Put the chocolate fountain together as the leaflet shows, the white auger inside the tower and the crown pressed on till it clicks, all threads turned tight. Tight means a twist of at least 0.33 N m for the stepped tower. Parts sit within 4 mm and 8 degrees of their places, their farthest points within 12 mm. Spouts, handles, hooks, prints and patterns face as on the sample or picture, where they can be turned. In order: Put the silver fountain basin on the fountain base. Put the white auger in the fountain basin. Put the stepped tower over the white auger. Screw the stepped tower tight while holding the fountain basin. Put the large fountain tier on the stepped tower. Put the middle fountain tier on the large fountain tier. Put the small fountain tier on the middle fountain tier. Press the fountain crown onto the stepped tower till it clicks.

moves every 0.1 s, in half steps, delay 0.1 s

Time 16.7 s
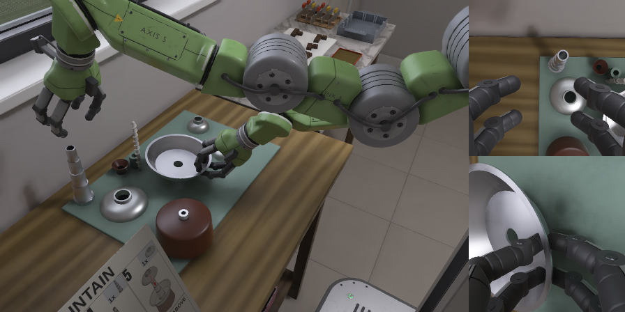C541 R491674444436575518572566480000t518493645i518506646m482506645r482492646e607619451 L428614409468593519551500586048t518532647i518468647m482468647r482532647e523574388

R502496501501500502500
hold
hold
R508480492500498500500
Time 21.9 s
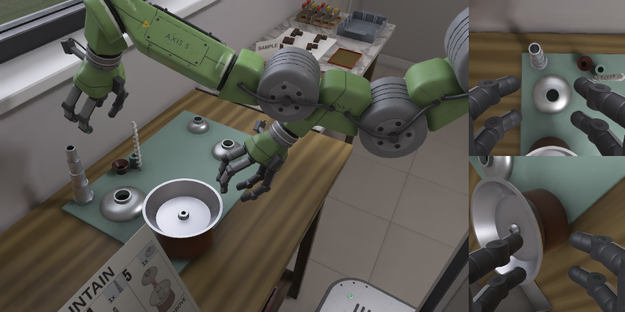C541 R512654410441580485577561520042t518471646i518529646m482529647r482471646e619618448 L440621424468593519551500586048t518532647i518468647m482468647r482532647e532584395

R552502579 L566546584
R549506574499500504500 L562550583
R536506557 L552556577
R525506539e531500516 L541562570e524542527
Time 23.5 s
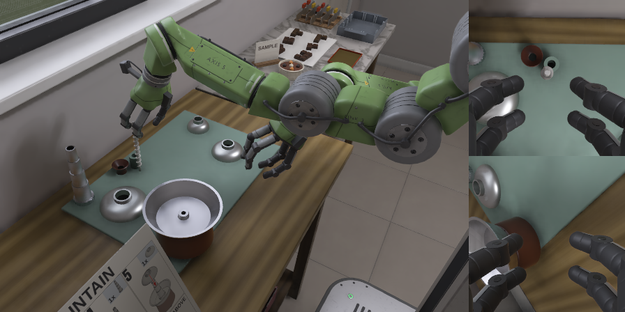C541 R523655427439578485575563520042t518471646i518529646m482529647r482471646e634621457 L453646449469593519551500586039t518527647i518472647m482472647r482528647e542598405

L493528506t500495500i500505500m500505500r500495500
L495524505t500495500i500505500m500505500r500495500
L499512502t500495500i500505500m500505500r500495500
Lt500495500i500505500m500505500r500495500
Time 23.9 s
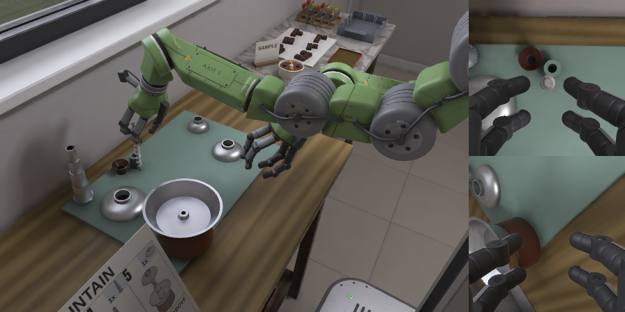C541 R523655427439578485575563520042t518471646i518529646m482529647r482471646e634621457 L451651450469593519551500586027t518521647i518478647m482478647r482522647e541599405

Lt500495500i500505500m500505500r500495500
Lt500495500i500505500m500505500r500495500
L502498501t500495500i500505500m500505500r500495500
Lt500495500i500505500m500505500r500495500
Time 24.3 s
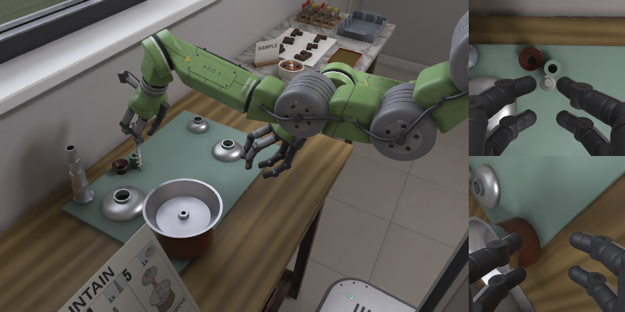C541 R523655427439578485575563520042t518471646i518529646m482529647r482471646e634621457 L451651450468593519551500586014t518514647i518484647m482484647r482516647e541599405

Lt500495500i500505500m500505500r500495500
Lt500499500i500501500m500505500r500495500
Lt500501500m500505500r500495500
Li500500499m500505500r500495500
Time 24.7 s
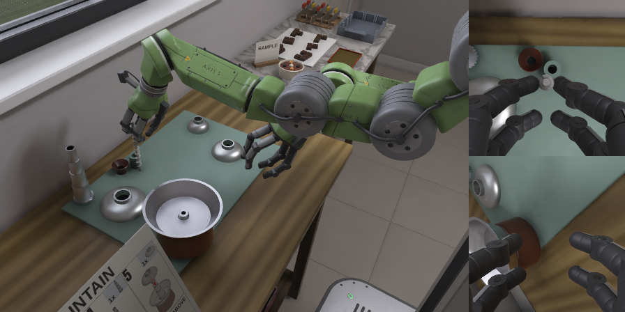C541 R523655427439578485575563520042t518471646i518529646m482529647r482471646e634621457 L451651450468593519551500586012t518513647i518485647m482490647r482510647e541599405

Lm500505500r500495500
Lt500498499i500502499m500501499r500499499
Lt500492497i500511496m500508496r500492496
L504496499t500487494i500519492m500516491r500484491
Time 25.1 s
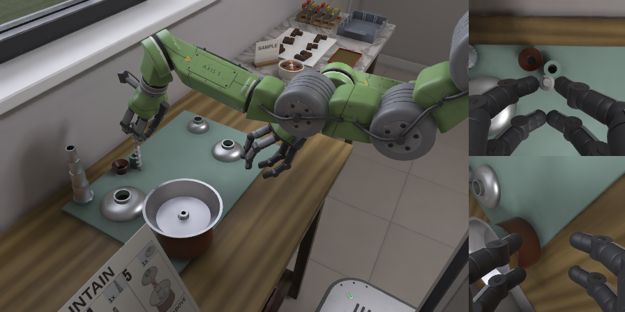C541 R523655427439578485575563520042t518471646i518529646m482529647r482471646e634621457 L451651450468593519551500586010t518512647i518486646m482493646r482507646e541599405

L504482499t500488495i500517493m500514493r500486493
L502466501m500514493r500486493
L502452501i500517493
L504448501t500488495m500514493r500486493
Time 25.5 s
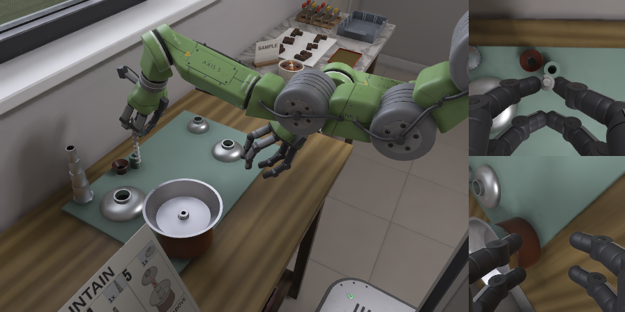C541 R523655427439578485575563520042t518471646i518529646m482529647r482471646e634621457 L451646451468593519551500586008t518511646i518487646m482495645r482506645e540597406

L504448499m500515493r500485493
L502456499i500518492m500515492r500485492
L502474499i500519492m500516492
Lr500484492
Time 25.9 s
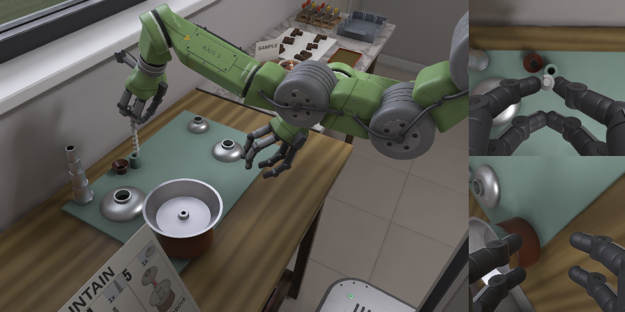C541 R523655427439578485575563520042t518471646i518529646m482529647r482471646e634621457 L451637450468593519551500586008t518511646i518487646m482495645r482505645e540593406

L504498501t500487494i500519491
Lt500486494i500520491m500517491r500483491
hold
Lm500518491
L507488494500498500500t500485493i500521490m500518490r500482490
L514470484
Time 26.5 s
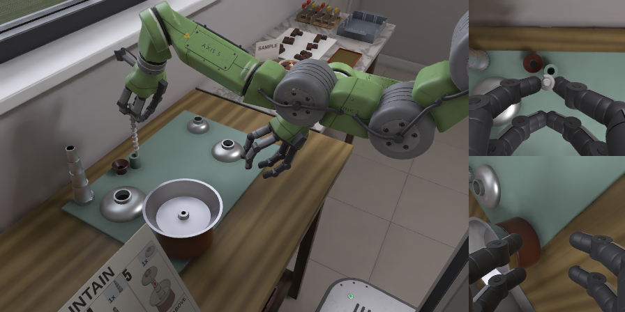C541 R523655427439578485575563520042t518471646i518529646m482529647r482471646e634621457 L451637450468593519551500586008t518511646i518487646m482495645r482505645e540593406

L526454466500494500500i500522490m500519490r500481490
L541448444500492500500
L551450428500490500500
L559458418500490500500
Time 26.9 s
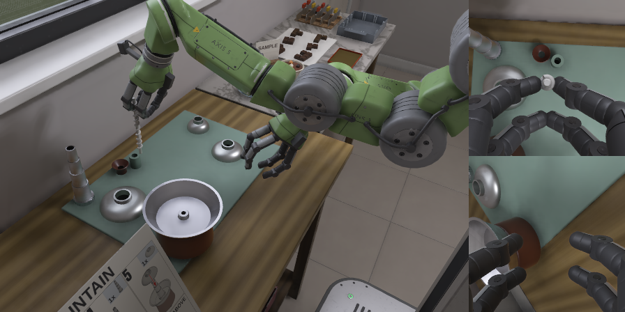C541 R523655427439578485575563520042t518471646i518529646m482529647r482471646e634621457 L458628440467593518546500589008t518511646i518487646m482495645r482505645e547594400

L562466413499488498500
L562472413499488498500e551514459
L562476413499488498500e551516459
Re498500501 L562480413499488498500e546526463
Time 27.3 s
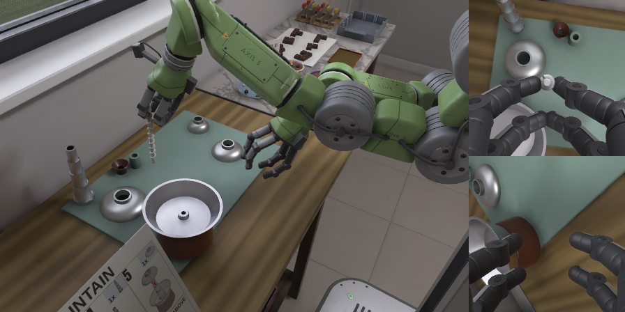C541 R523655427439578485575563520042t518471646i518529646m482529647r482471646e634621457 L470622422465592516539499592008t518511646i518487646m482495645r482505645e558597391

L563482411499488498500
L563486411499488498500
L560494416499488498500
L555506425499490498500
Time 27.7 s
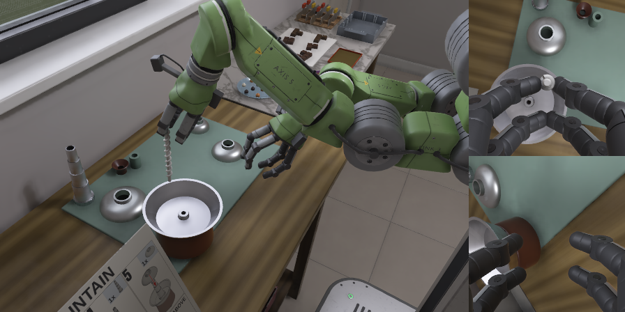C541 R523655427439578485575563520042t518471646i518529646m482529647r482471646e634621457 L482619404464592513531498595008t518511646i518487646m482495645r482505645e570601384

L541518445499492498500
L523530471499494498500
L510536489
L503538497
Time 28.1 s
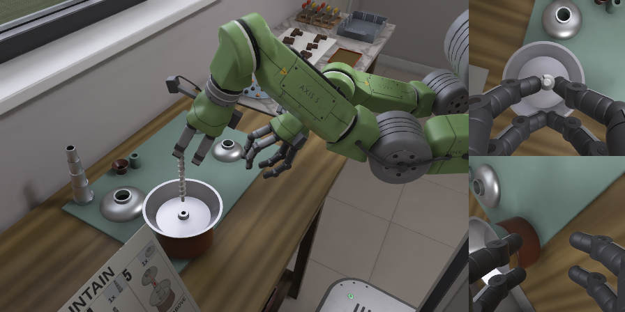C541 R523655427439578485575563520042t518471646i518529646m482529647r482471646e634621457 L487624396464593512527498596008t518511646i518487646m482495645r482505645e576604381

L504530499
hold
L504500499
hold
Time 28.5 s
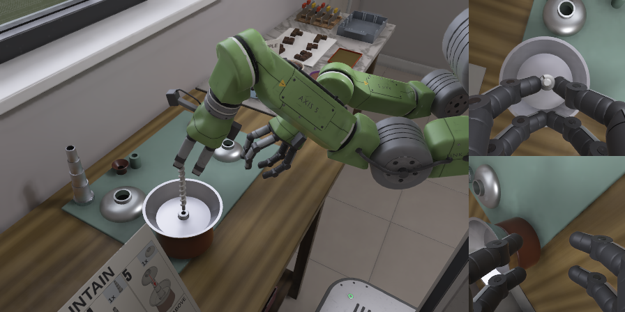C541 R523655427439578485575563520042t518471646i518529646m482529647r482471646e634621457 L487628396464593512527498596008t518511646i518487646m482495645r482505645e578606381

hold
Re500488500 L502506501
L502512501499500498500
L502516501
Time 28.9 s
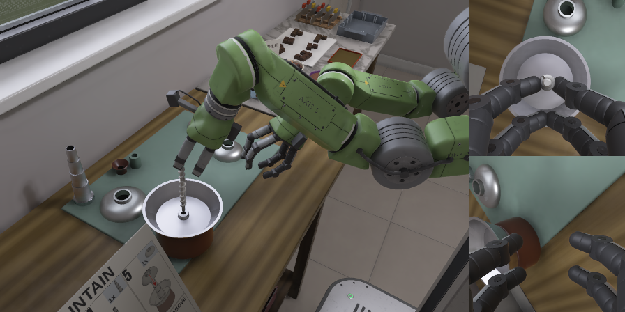C541 R522655427439578485575563520042t518471646i518529646m482529647r482471646e634620457 L487630396465593511527498596008t518511646i518487646m482495645r482505645e578606381

L502518499
L504516499
L504514501
L504508501
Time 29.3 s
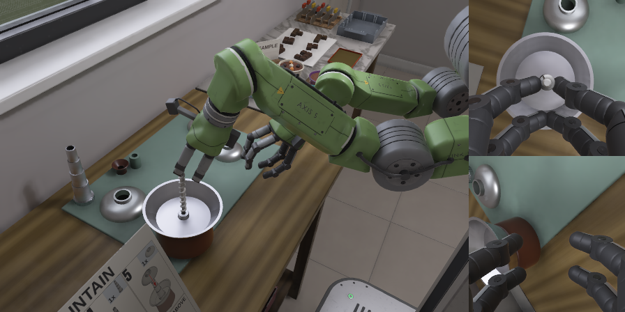C541 R523655427439578485575563520042t518471646i518529646m482529647r482471646e634620457 L487633396465593511527498596008t518511646i518487646m482495645r482505645e579608381

L502502501
hold
hold
R502482501 Lt500488495i500517493m500515493r500485493
R502462501 Lt500496499i500506498m500505498r500495498
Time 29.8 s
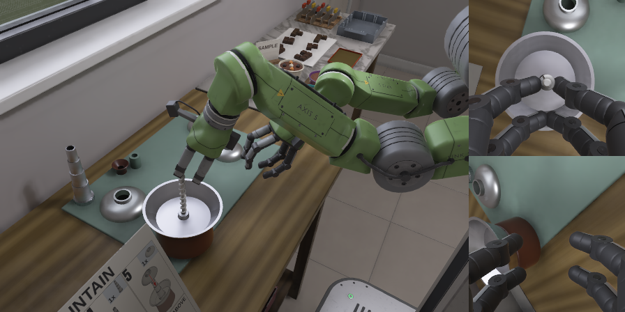C541 R523655427439578485575563520042t518471646i518529646m482529647r482471646e634620457 L487634396465593511527498596008t518511646i518487646m482495645r482505645e579608381

R502436501 Lt500501500i500499500m500499500r500501500
R502420501 Lt500501500i500499500r500501500
R502406499 Lt500502500i500499500m500499500r500501500
R502402499 Lt500502500i500498500m500498500r500502500
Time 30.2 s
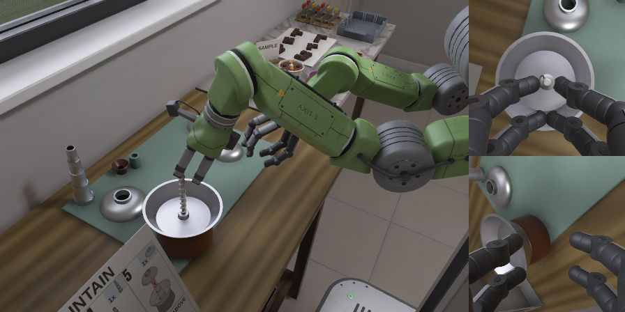C541 R523642427439578485575563520042t518471646i518529646m482529647r482471646e631615456 L487634396465593511527498596012t518513647i518485647m482493646r482507646e579608381

R502406499 Lt500505500i500494500m500493500r500507500
R502416501 L502494501t500510500i500489500m500485501r500514501
R504434501 L502480501t500515500i500485500m500481501r500519501
R504452501 L504462501t500517500i500483500m500479501r500521501
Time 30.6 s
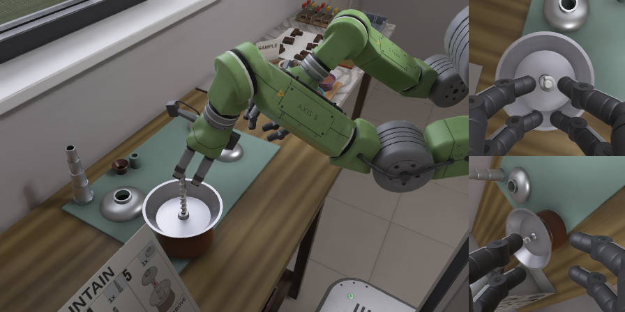C541 R522623427439578485575563520042t518471646i518529646m482529647r482471646e627609455 L487633396465593511527498596027t518521647i518478647m482483646r482517646e578607381

R504476501 L506456500t500511500i500489500r500515500
L508458498i500495500
L508456498
L500448500
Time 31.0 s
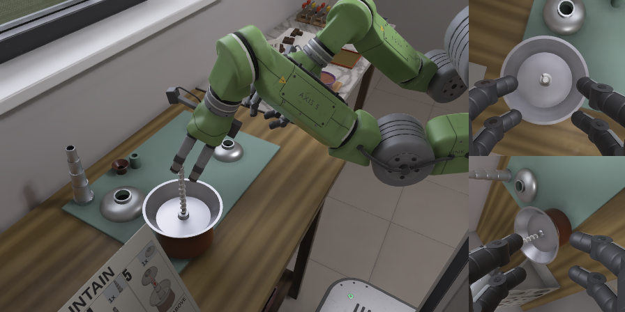C541 R523619427439578485575563520042t518471646i518529646m482529647r482471646e626608454 L488625396465593511527498596054t518535647i518465647m482466647r482534647e577603381

L478442510499500502500
L452442521
L427452530
L415462537501500504500
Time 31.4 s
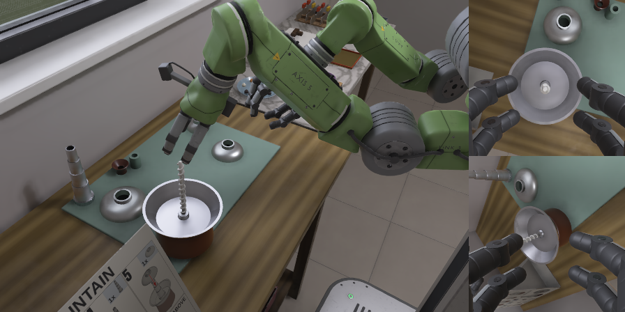C541 R523619427439578485575563520042t518471646i518529646m482529647r482471646e626608454 L481614398465593511527499596054t518535647i518465647m482466647r482535647e566596383

L408472541
L406478542
L404482544499500504500
L405486546500500506500
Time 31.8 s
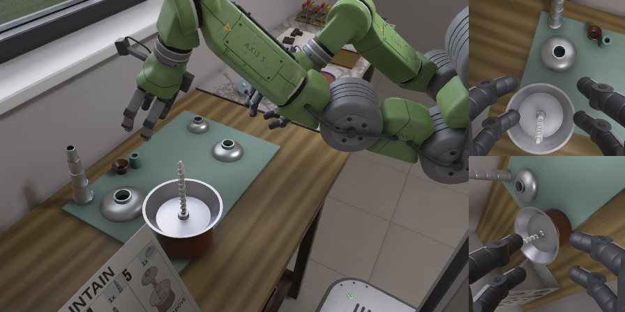C541 R523619427439578485575563520042t518471646i518529646m482529647r482471646e626608454 L461609407464593511527499596054t518535647i518465647m482466647r482535647e548587388

L405490546
L405492546502500506500
L408492543
L413494540
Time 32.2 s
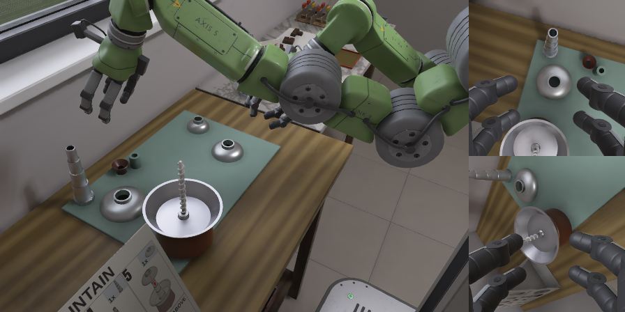C541 R523619427439578485575563520042t518471646i518529646m482529647r482471646e626608454 L441607416463592511527499596054t518535647i518465647m482466647r482535647e532577394

L432494533
L454496523
L480498511
hold
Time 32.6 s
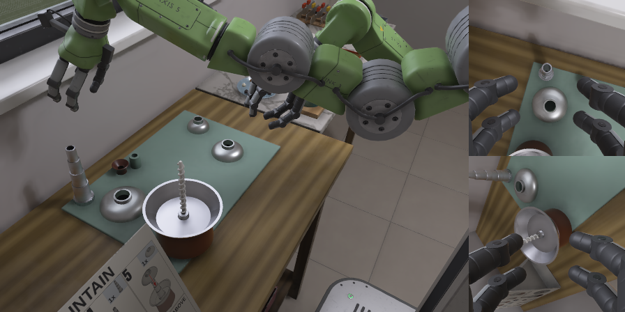C541 R522619427439578485575563520042t518471646i518529646m482529647r482471646e626608454 L428606422462592511527499596054t518535647i518465647m482466647r482535647e524569397

L504498501
Le490538503
hold
hold
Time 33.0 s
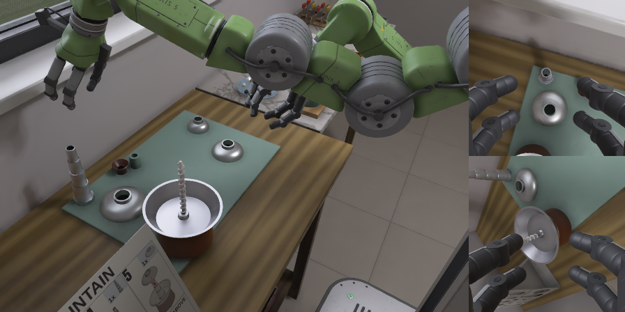C541 R523619427439578485575563520042t518471646i518529646m482529647r482471646e626608454 L428606422461592511527500596054t518535647i518465647m482466647r482535647e524570397

L502500499
R502506501e496506501 L504506499e498508501
R502516499e496518501 L504516499e500520500
R504532499e496534501 L504530501e499534502
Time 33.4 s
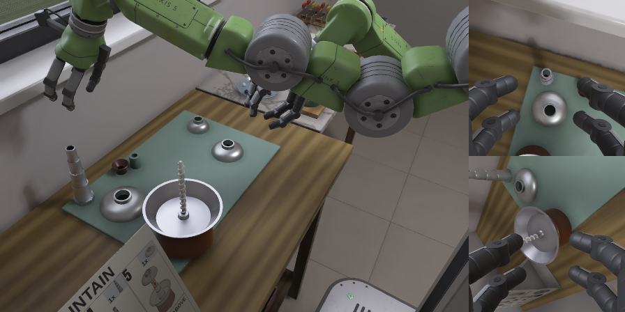C541 R523620427439578485575563520042t518471646i518529646m482529647r482471646e626609454 L428608422461592511527500596054t518535647i518465647m482466647r482535647e524572397

R504542499e498544501 L504540501e499544502
R502554501e501552502 L504552501e501552502
R502558501e501554502 L502558501e500554500
R502552501e500550500 L502552501e500550500
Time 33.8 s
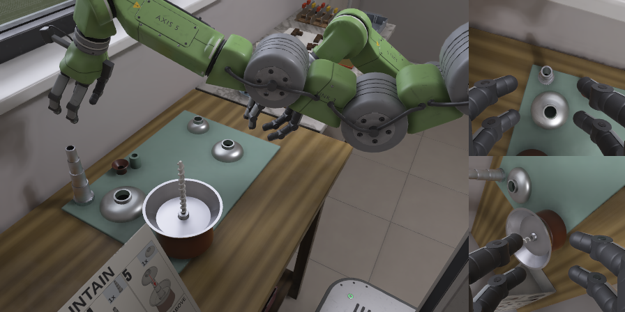C541 R523630427439578485575563520042t518471646i518529646m482529647r482471646e626620454 L428617422461592511527500596054t518535647i518465647m482466647r482535647e525582397

R504542501e498544501 L504542501e500544500
R504538501e498542501 L506538498e500540500
R504540501e498542501 L506540498e500540500
R502540501e498542501 L504538501e498540501
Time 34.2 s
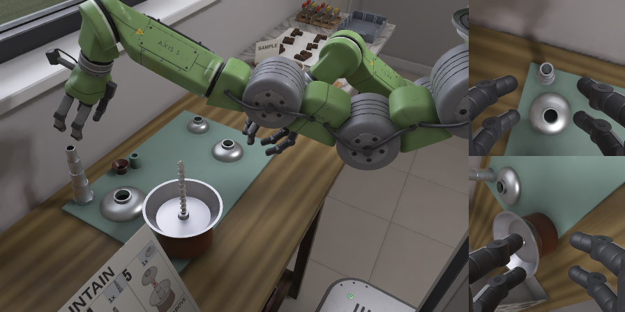C541 R523640427439578485575563520042t518471646i518529646m482529647r482471646e627629454 L428627422461591511527500596054t518535647i518465647m482466647r482535647e525591397

R502540499e498542501 L502538501e499540502
R502540499e498542501 L502538501e499540502
R502538501e498540501 L502536499e498538501
R504538501e498540501 L504536501e500538500
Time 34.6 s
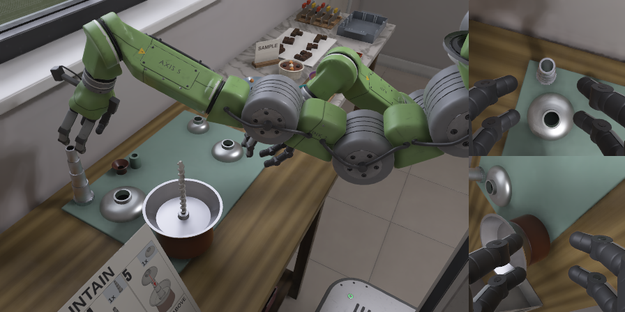C541 R522648427439578485575563520042t518471646i518529646m482529647r482471646e626637454 L427636422461591511527500596054t518535647i518465647m482466647r482535647e524600397

R504534501e498538501 L504534501e500538500
R504528499e496534499 L504528501e499532502
R502514501e494522500 Le498518501
hold
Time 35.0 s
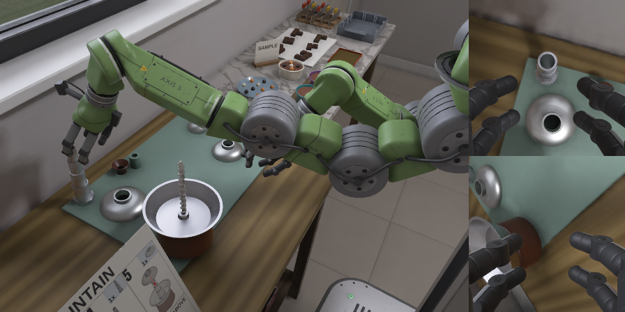C541 R523655427439578485575563520042t518471646i518529646m482529647r482471646e626644454 L428643422461591511527500596054t518535647i518465647m482466647r482535647e524606397

hold
hold
hold
L495522503t500498500i500501500m500501500r500499500
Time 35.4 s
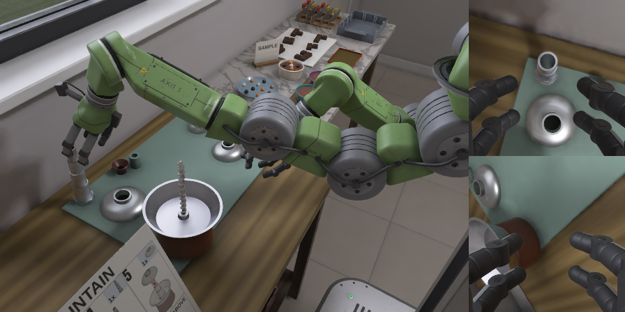C541 R523655427439578485575563520042t518471646i518529646m482529647r482471646e626644454 L428642422461591511527500596054t518535647i518465647m482466647r482535647e524606397

L485546506499500502500t500494500i500505500m500505500r500495500
L477568508
L471572508t500494500i500505500m500505500r500495500
L475566507t500494500i500505500m500506500r500495500
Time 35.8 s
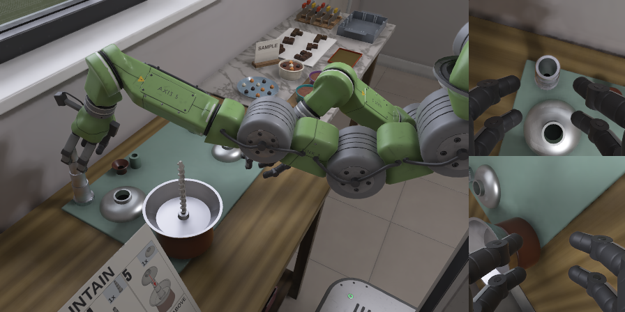C541 R523655427439578485575563520042t518471646i518529646m482529647r482471646e626644454 L423653423461591511527500596045t518530647i518469647m482470647r482531647e522609398

L479554508t500494500i500505500m500506500r500495500
L485544506t500494500i500505500m500506500r500495500
L489536505t500494500i500505500m500506500r500495500
L495520503t500494500i500505500m500506500r500495500
